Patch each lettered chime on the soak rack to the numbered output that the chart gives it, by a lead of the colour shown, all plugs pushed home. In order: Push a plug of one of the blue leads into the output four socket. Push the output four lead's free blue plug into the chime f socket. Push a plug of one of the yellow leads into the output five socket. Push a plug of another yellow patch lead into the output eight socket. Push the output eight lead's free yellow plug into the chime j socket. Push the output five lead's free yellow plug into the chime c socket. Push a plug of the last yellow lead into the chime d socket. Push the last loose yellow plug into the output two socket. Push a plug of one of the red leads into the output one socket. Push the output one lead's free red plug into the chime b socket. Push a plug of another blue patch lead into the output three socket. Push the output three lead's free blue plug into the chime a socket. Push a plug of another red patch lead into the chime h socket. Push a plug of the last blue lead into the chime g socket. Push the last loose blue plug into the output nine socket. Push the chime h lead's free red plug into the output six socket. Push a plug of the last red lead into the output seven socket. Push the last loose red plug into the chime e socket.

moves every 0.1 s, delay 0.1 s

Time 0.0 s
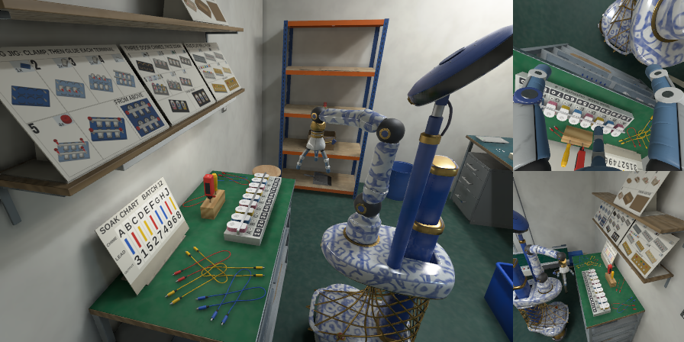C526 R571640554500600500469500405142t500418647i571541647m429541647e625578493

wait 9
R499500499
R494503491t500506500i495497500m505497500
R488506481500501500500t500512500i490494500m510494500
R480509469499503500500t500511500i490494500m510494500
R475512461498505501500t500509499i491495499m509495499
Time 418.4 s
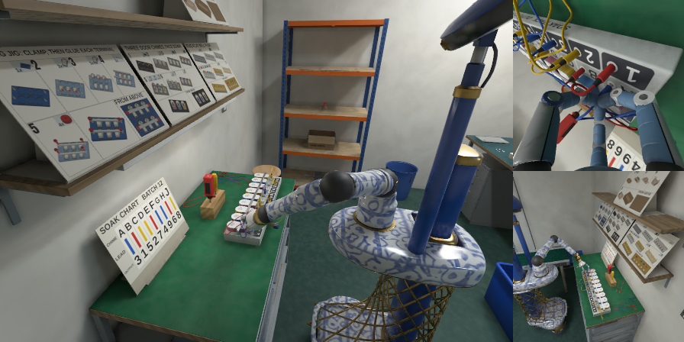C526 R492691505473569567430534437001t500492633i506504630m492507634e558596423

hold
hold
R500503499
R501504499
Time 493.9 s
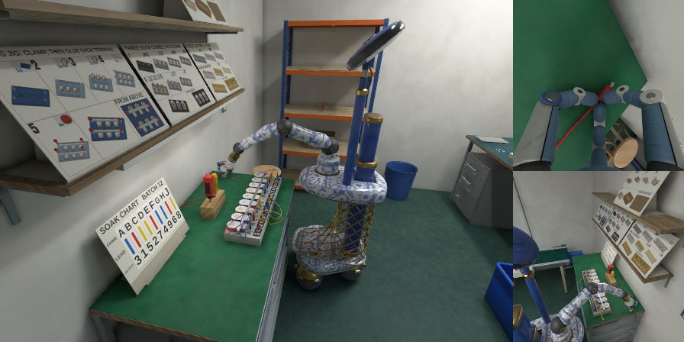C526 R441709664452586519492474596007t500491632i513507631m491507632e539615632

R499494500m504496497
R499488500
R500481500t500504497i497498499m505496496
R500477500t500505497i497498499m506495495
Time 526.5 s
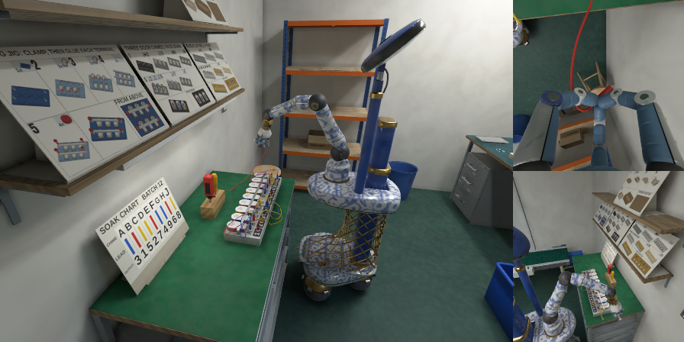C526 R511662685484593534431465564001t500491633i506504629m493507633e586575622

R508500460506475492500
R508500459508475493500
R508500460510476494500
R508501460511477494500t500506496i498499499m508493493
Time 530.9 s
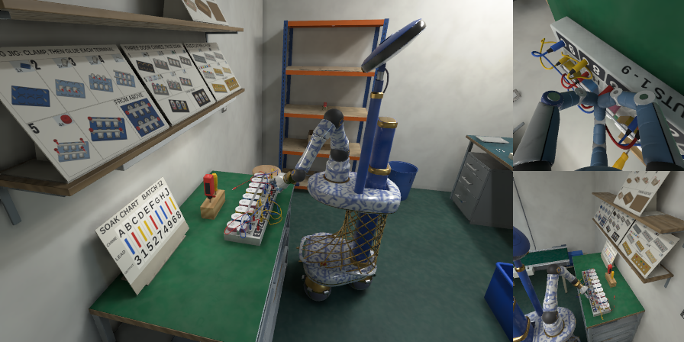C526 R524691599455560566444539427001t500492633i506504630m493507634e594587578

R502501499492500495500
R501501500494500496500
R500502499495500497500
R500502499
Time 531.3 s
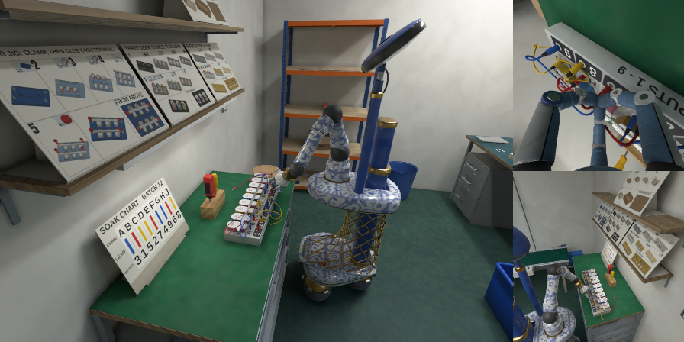C526 R524691599459568561446535424001t500492633i506504629m492506634e593584583

hold
hold
R501503500
R501504500
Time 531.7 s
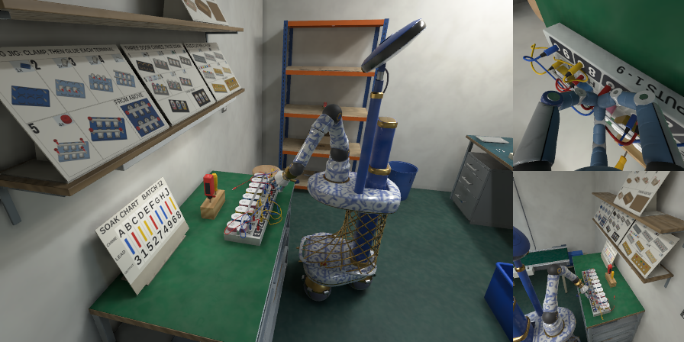C526 R524691599459569560446535423001t500491633i506504629m492506634e593583584

R501505499
R500506500500500499500
R500507500
R500507500
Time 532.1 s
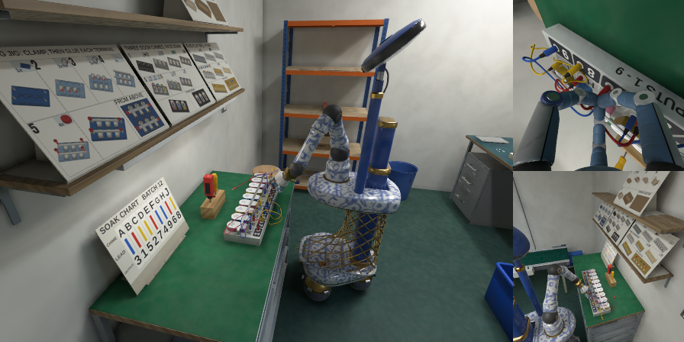C526 R524693599459569560446535423001t500491633i506503629m492506634e593584583

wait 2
R501502500
R501500500
R501499499
hold
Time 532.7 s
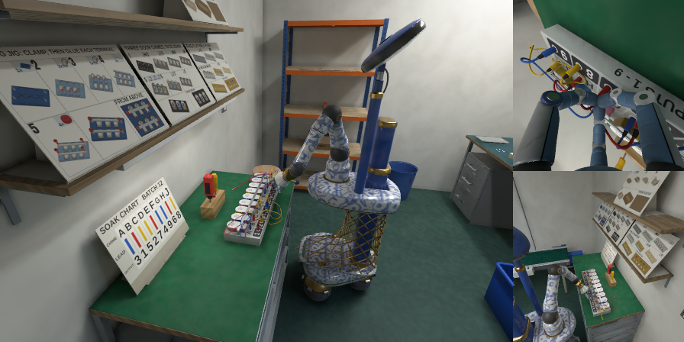C526 R524693599459569560446535423001t500491633i506503629m492506634e593584583

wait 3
Rt500507495i497498498m509493492
Rt500501497i502501500m502497495
Rt500493500i507504503m495501498
Rt500491500i509505503m492503499
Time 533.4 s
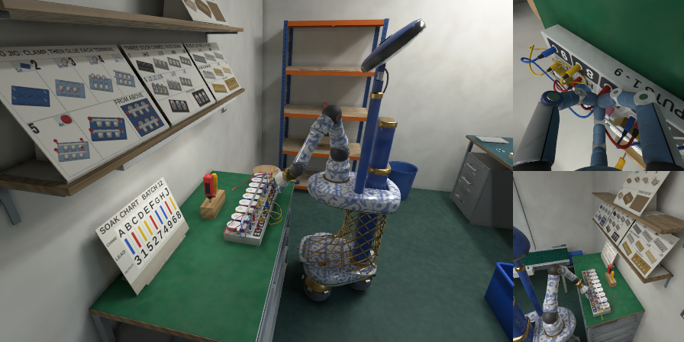C526 R524693598460569560446535423002t500491633i507504629m492506633e593584583

Rt500490501m492503500
Rt500495500
Rt500499499m498501500
Ri501501500
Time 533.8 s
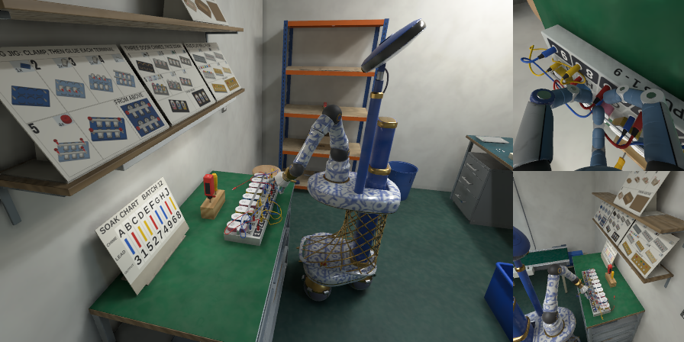C526 R524692598460569560446535423020t500481633i515508633m484509632e593584583

R502495497t500501500
R505488492
R504476490498501501500
R499465491495502502500
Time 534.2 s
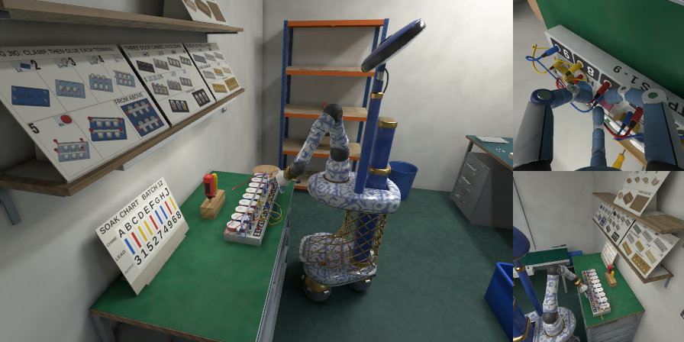C526 R526687596459570559446534423020t500482633i516509633m484509632e596581586

R491462498489505504500
R481468508483508505500
R474476516478511506500
R470481520476512506500
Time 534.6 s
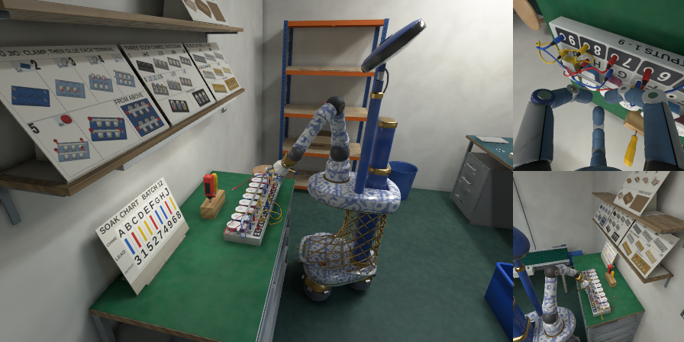C526 R519674597460579547436513424020t500482633i516509633m484509632e600574599

R469485520476513506500
R469488520476513505500
R468491520475514504500
R468494521475514503500
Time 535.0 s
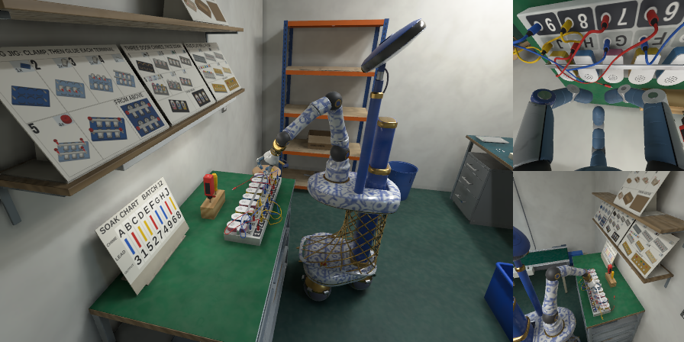C526 R506669605461589525422484439020t500482633i516509633m484509632e598572608

R467499521476514502500
R468503520476514501500
R468507520476514499500
R467508520475514498500
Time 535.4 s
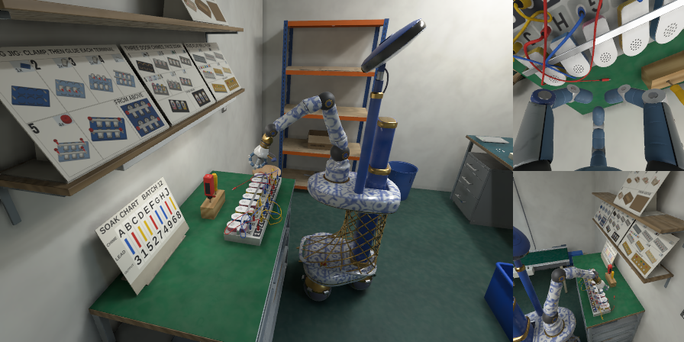C526 R493670613463593502412466466020t500482633i516509633m484509632e588575615

R467510519475515498500
R468511519475515497500
R469514519476514495500e464523525
R470517518476514494500
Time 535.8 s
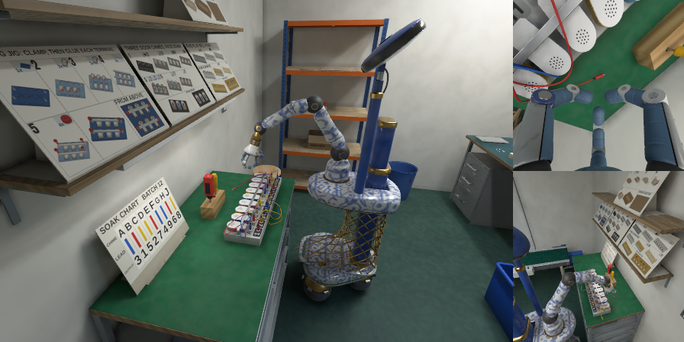C526 R479674621466591478407465497020t500482633i516509633m484509632e574583625

R472522516478512494500
R475527515482509495500
R481528511488506497500
R490525505
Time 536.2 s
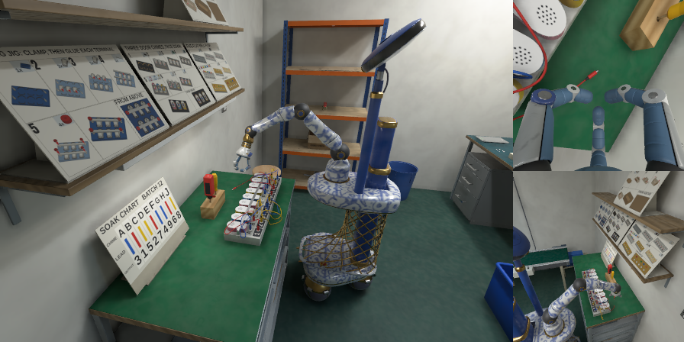C526 R469684627468586461405474519020t500482633i516509633m484509632e561595635

R497518501498501500500
R499510500
R499505500
hold
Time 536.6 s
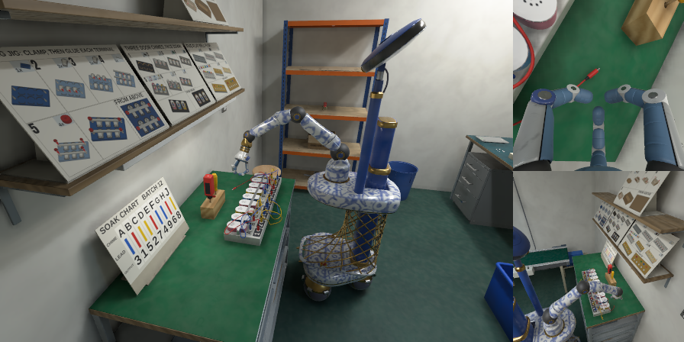C526 R468689627468586459406474520020t500482633i516509633m484509632e558598637

hold
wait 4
R501499499
hold
R500500499
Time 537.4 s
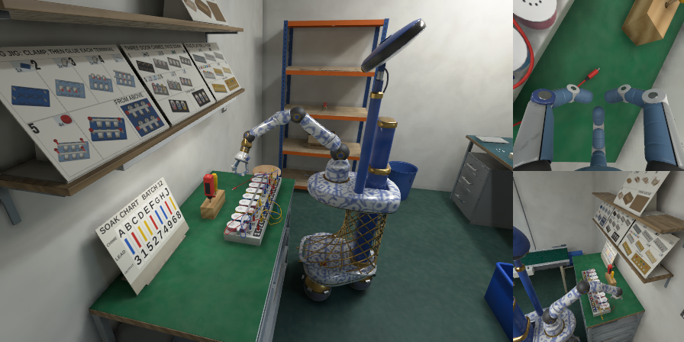C526 R468689627468586459406474520020t500482633i516509633m484509632e559598636

hold
R500502499
R499511494
R498521488
